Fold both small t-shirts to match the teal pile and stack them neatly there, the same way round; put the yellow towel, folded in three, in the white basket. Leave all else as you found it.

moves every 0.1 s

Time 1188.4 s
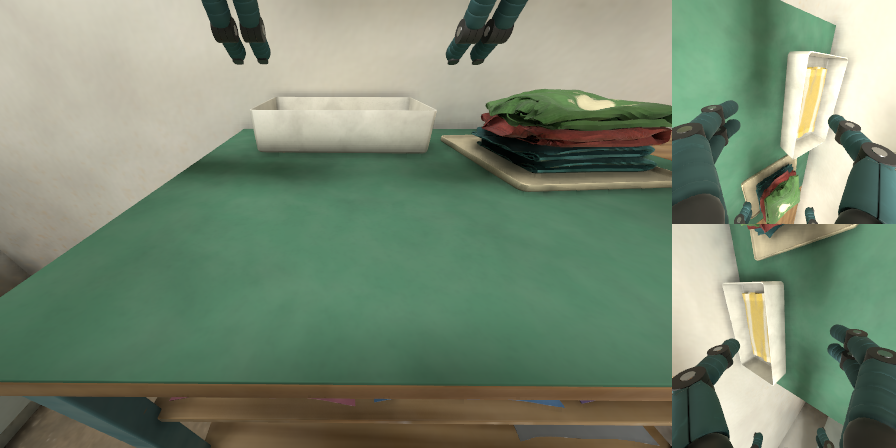C536 R531486324500579561500561421100t500441645i512558646m488558646e605447287 L481486324500579561500439579100t500559646i512442647m488442647e407450294 E500536

done
